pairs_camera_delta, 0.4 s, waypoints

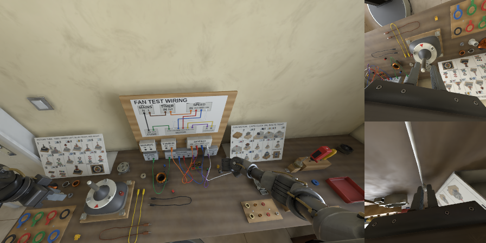R 402 347 870, 62 41 67, -34 -63 70, 11. L -468 277 459, 9 61 79, -91 -27 31, 28. Base. Camera 864, 0 -75 -67

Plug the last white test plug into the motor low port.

R: position x=-87 y=-81 z=-87 rotation rx=+9.0 ry=-16.4 rz=-17.2 grip=-11 | L: position x=+0 y=+0 z=+0 | base forward=+0 left=+0 turn_left=+0.0
